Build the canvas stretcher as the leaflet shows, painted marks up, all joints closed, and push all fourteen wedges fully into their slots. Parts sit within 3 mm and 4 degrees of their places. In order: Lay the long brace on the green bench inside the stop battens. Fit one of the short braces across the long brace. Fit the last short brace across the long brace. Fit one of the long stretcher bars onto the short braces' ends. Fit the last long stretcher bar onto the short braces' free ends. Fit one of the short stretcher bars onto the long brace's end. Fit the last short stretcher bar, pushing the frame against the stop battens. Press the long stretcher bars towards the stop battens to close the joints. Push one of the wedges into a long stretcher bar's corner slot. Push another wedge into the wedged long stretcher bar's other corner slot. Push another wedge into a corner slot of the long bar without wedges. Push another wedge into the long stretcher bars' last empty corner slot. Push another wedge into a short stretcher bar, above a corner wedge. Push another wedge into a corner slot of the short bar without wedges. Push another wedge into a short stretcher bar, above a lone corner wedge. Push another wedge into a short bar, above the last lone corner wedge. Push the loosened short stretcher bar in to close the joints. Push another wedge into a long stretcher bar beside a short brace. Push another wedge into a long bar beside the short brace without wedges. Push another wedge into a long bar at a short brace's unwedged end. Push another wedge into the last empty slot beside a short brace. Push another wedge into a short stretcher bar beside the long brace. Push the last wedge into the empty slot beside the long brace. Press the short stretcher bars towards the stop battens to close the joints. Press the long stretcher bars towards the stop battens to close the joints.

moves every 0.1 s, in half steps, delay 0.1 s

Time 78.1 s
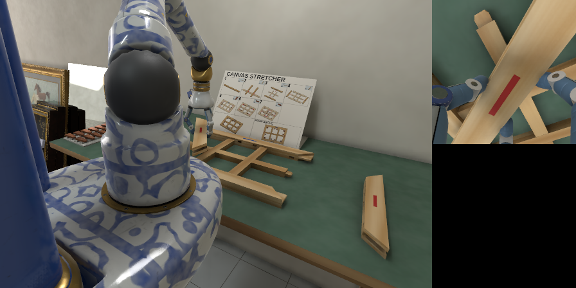C522 R483579480501600501600499492063t500471648i537526646m463526646e457471417

R408498571503546501500
R418498564503542501500
R431502555502536499500
R443514548502532499500
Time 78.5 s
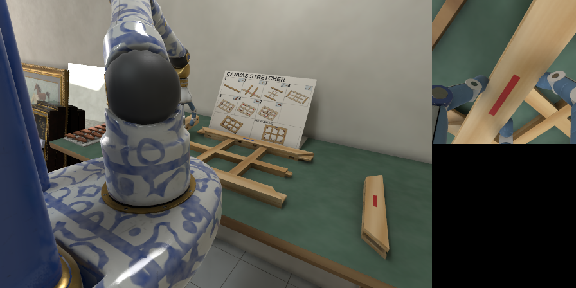C522 R466579493501600501593499464063t500471648i537526646m463526646e450479420

R452532539503526501500
R470548526503516501500
R489554510
R501536502
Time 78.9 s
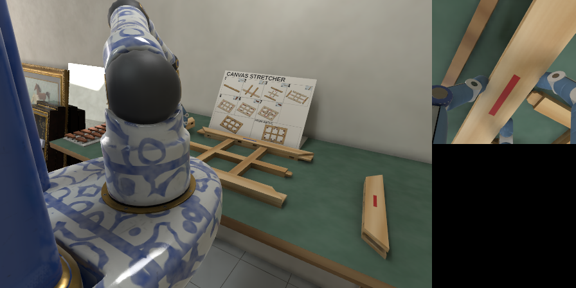C522 R457588500502600501586499449063t500471648i537526646m463526646e447493425

hold
R502498499
hold
hold
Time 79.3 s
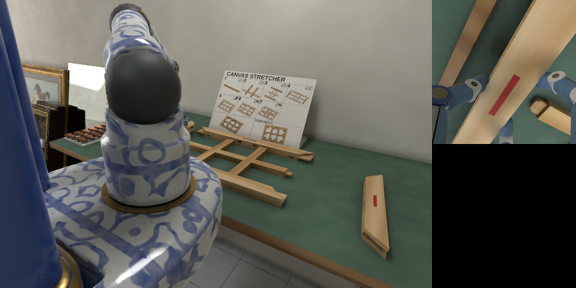C522 R457590500501600502586500450063t500471648i537526646m463526646e447494425

hold
hold
R502498499
hold
R502498499
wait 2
R496512495503500501500
R491526491504500503500e488504497
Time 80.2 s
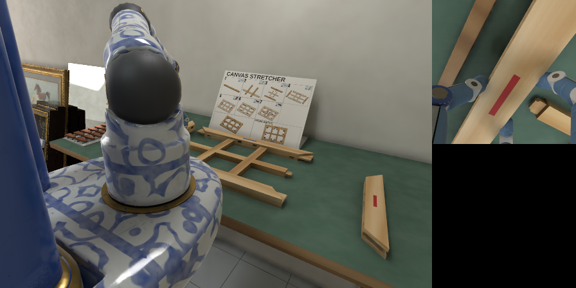C522 R457591500501600503586500450063t500471648i537526646m463526646e446493425

R497524490
R505514493
R512506492
R513504489
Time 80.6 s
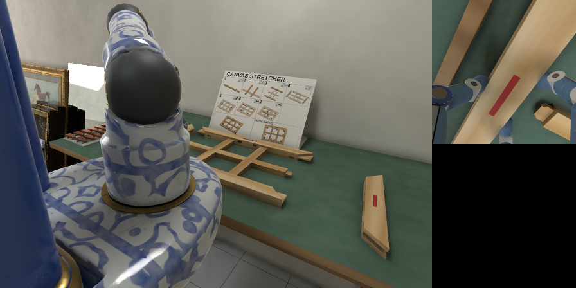C522 R457594498500600504586502450063t500471648i537526646m463525646e445494425

R509504491500500500500t500508497i500493500m500494500
R503504492t500511495i501489500m499491500
R498504492t500516493i500486500m499489500
Rt500522491i499484499m499487500
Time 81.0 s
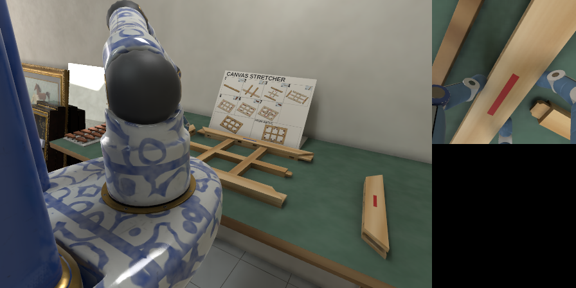C522 R459595497500600504586502450065t500469648i539524647m463524646e445492424

R499504494500502500500t500526490i496482499m499485500
R504504494500504500500i494481498m500484500
R505504493500506500500
R509504491498506501500
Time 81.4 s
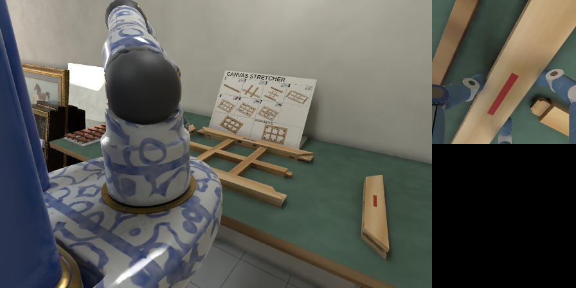C522 R459594496500600504585502448064t500469648i539523647m463524647e445492424

R515504490498504501500
R519504489500502500500
R523504487
R523504487
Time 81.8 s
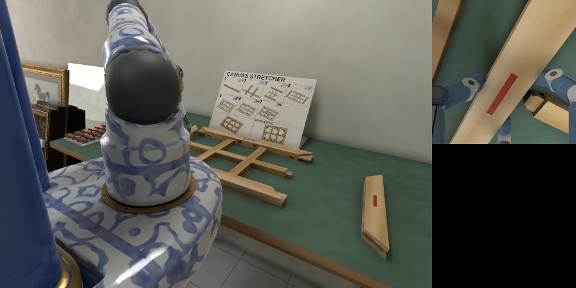C522 R462594494500600504584502446064t500468648i538523647m462522648e446490424

R524504486
R523504487
R524504486
R523504487
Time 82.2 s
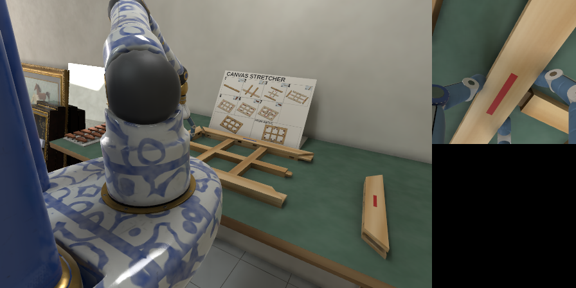C522 R467594491500600504584502446064t500468648i538523647m462522648e448487423

R515504490
R506504495
hold
hold
Rt500482499i506503500m494503500
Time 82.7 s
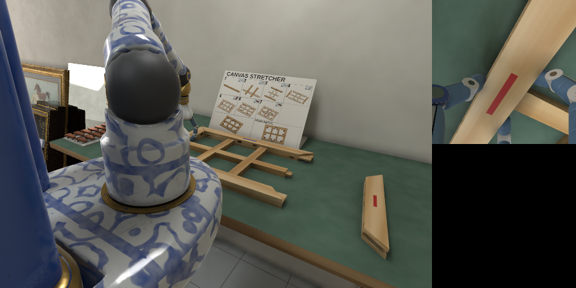C522 R469594490500600504584502446064t500468648i538523647m462522648e449487423

Ri509505500m491505500
Rt500482499i511507499m489507499
R500502500t500485498i504504499m495504499
Rt500497500i498499500m502499500
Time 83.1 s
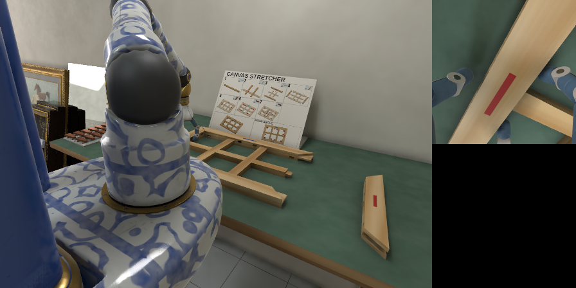C522 R469595490500600504584502446092t500448647i547528647m453528647e449487423

Rt500504500i495497500m505497500
Rt500507501i496497500
Rt500505500
hold
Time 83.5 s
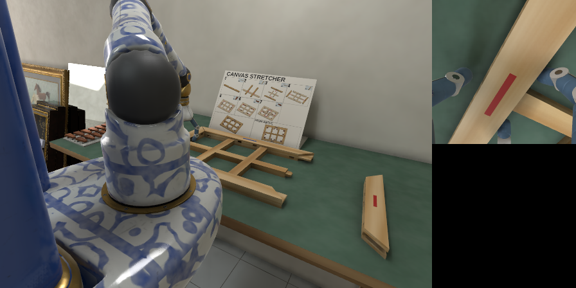C522 R469595490500600504584502446082t500452647i543525647m457525647e449487423

hold
hold
R504468498
R510438493500494500500
R533440473500478500500
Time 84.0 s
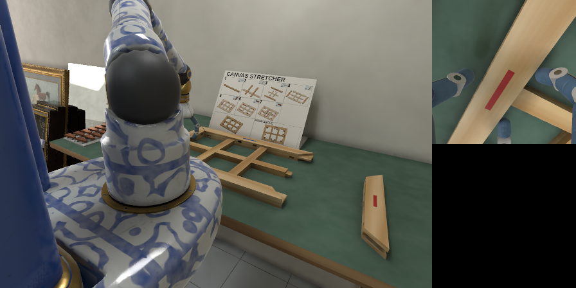C522 R470589490500600504585502447081t500453647i543525647m457525647e449482421

R562460454500458500500
R588480438498442501500
R600494427498432501500
R606500424498428501500e576458483
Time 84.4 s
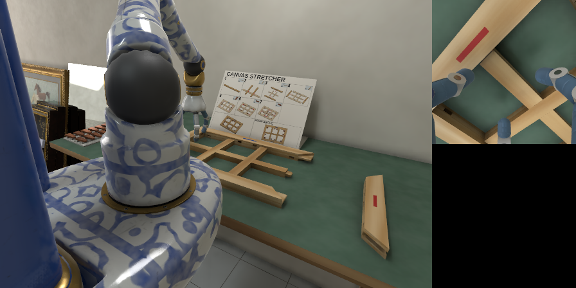C522 R484583479499600504598502478081t500453647i543525647m457525647e457473418

R606500424498428501500
R605500423498428501500
R607498422500428500500
R605498423500428500500
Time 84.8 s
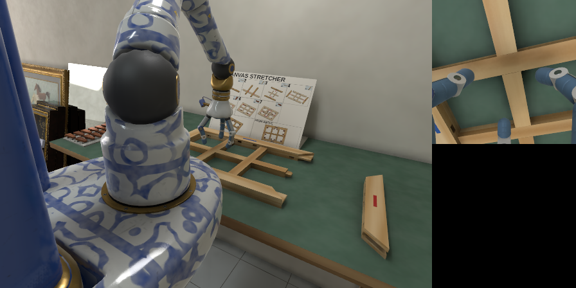C522 R507583463497600503595502531081t500453647i543525647m457525647e475464414

R605500423498428501500
R607500422498428501500
R607498422498426501500
R605498423500426500500
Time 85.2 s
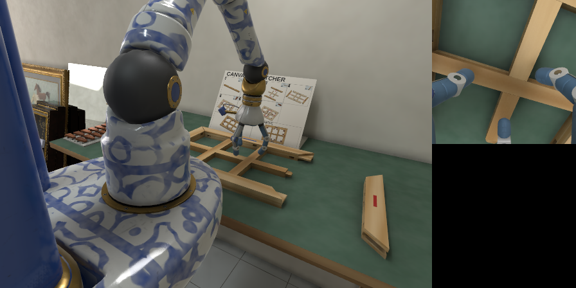C522 R533583444496600501559502580081t500453647i543525647m457525647e498460404

R607500422500426500500
R608500421500428500500
R607500422500428500500
R603500424499428498500e562514459
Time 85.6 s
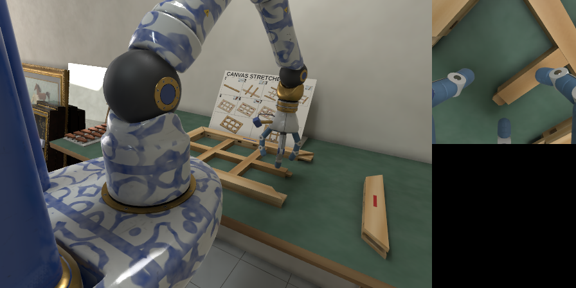C522 R553583429496600499516501599081t500453647i543525647m457525647e511460396

R601500424499430498500
R598500428502432499500
R598500428502432499500
R600498427503432496500
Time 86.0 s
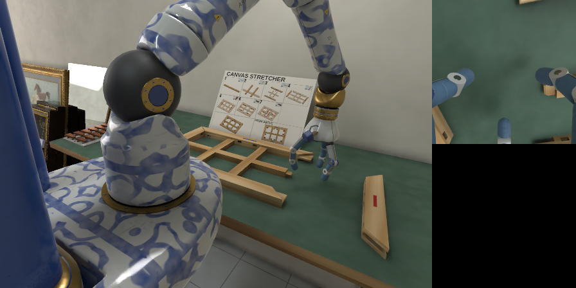C522 R578583411498600498458501591081t500453647i543525647m457525647e528465383

R597500429503434496500
R587500436504440498500
R573500445502450499500
R561500455502458499500
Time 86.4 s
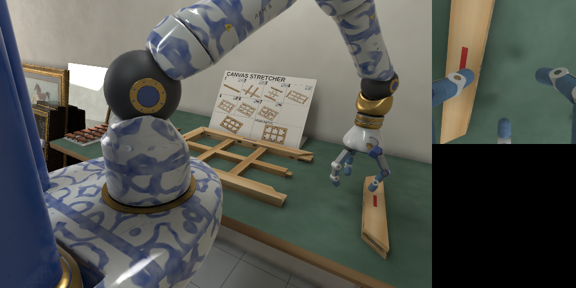C522 R597583398499600499423500563081t500453647i543525647m457525647e539471371

R547500464502466499500
R528500480502480499500
hold
R500498500
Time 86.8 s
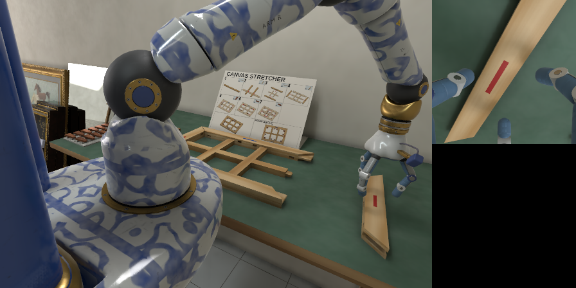C522 R604583393499600500413499550081t500453647i543525647m457525647e543474366

hold
R500502500
R502514504
R503528505
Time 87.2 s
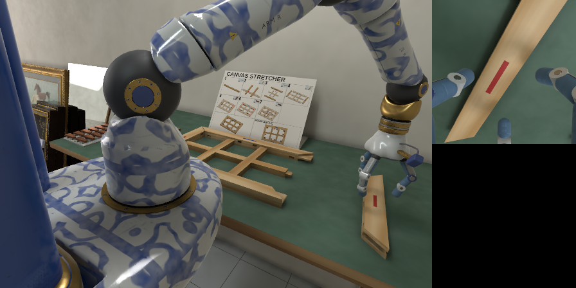C522 R604584393500600500413500550081t500453647i543525647m457525647e543475367

R502536504
R501534502
R500530500
R500524500
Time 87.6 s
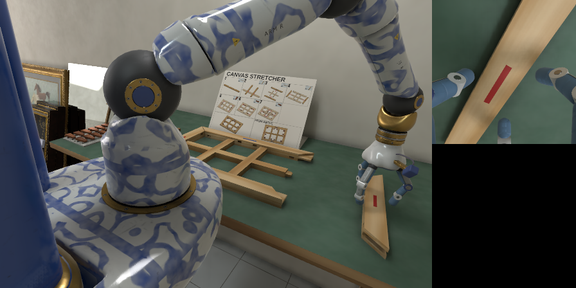C522 R604591393499600500413500550081t500453647i543525647m457525647e545478367

R500516500
R499508498
R499504498
hold
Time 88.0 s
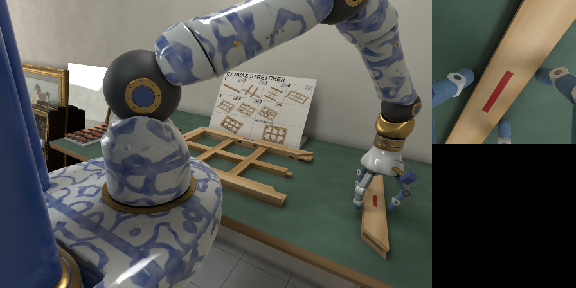C522 R604594393500600500413500550081t500453647i543525647m457525647e546481368

hold
hold
Rt500517501i495497500m505497500
hold
Rt500518500
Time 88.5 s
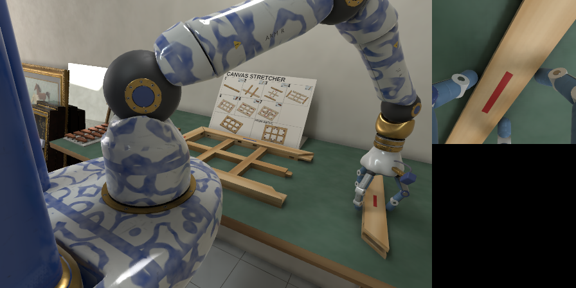C522 R604594393500600500413500550069t500464648i540523647m461523647e546481368

Rt500519497i497498500
Rt500522495i496496499m503496499
Rt500524492i495492499m504493498
Rt500526489i494486497m505487497
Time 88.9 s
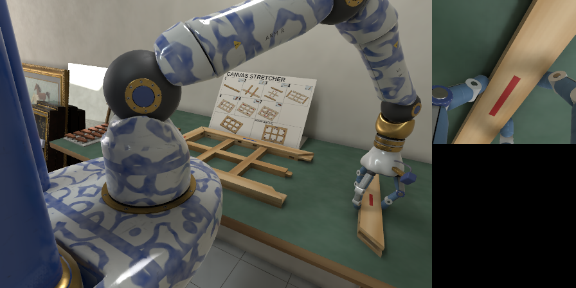C522 R604594393500600500413500550066t500472648i539528647m461527647e546481368

Rt500526488i493481497m505482497
Ri491480497m508480497
Rt500526487i490479497m509479497
hold
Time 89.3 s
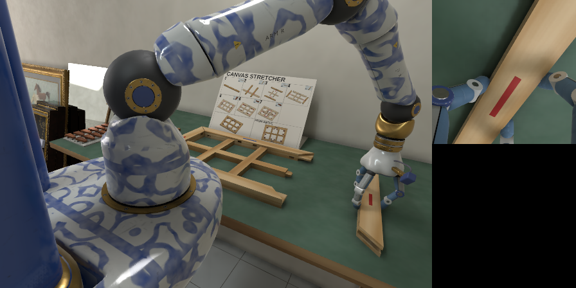C522 R604594393500600500413500550064t500473648i538527646m462526646e546481368

hold
R500466500
R497434504
R481424520499502498500
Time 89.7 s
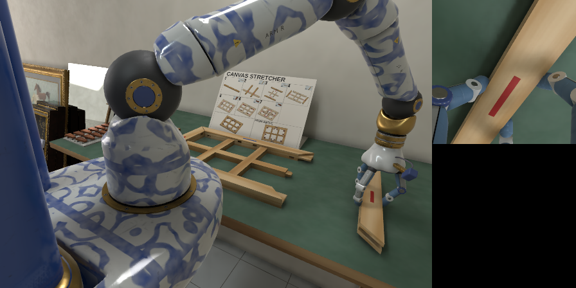C522 R604590393500600500413500550064t500472648i537527646m462525646e545479367

R465438542499504498500
R444464567498506501500
R429486583498508501500
R424496590498508501500e460480559
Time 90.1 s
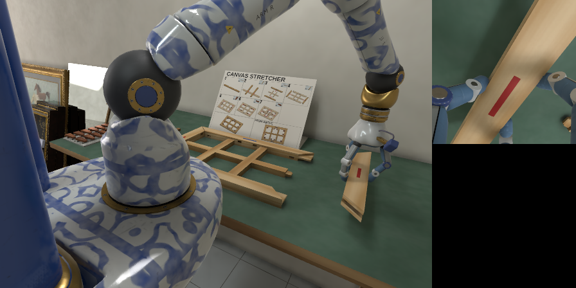C522 R593579407501600499416501554064t500472648i537527646m462525646e536468374

R425502588498508501500
R439516572498506501500
R453532554498504501500
R475548530
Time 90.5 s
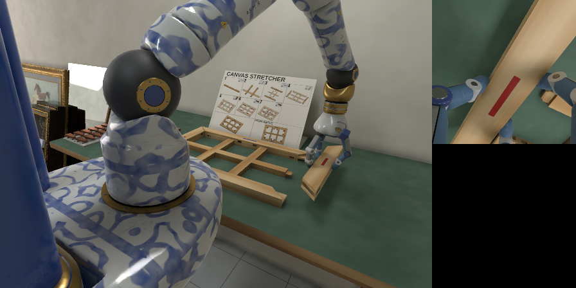C522 R580581421500600498418502557064t500472648i537527646m462525646e530467383

R490552511500502500500
R498536501
hold
hold
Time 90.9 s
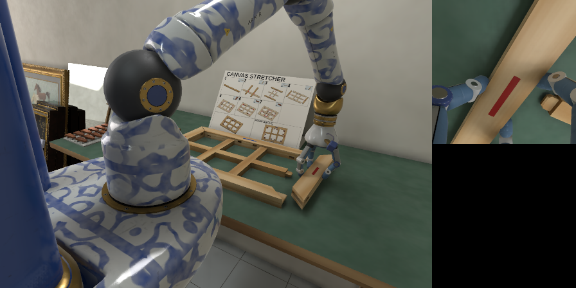C522 R578590424500600497419502558064t500472648i537527646m462525646e532472388

hold
R497508504498498501500
R494518505499496503500
R492518506
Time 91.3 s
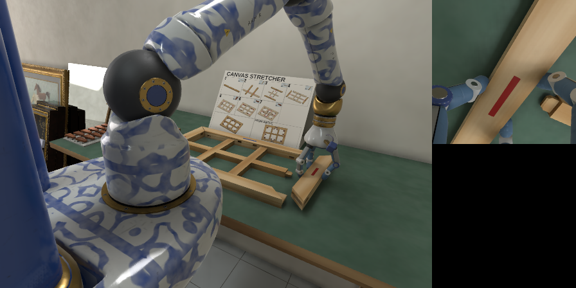C522 R577592424499600497418501557064t500472648i537527646m462525646e532473388

R491512504
R489506505
R487502506
R490498503
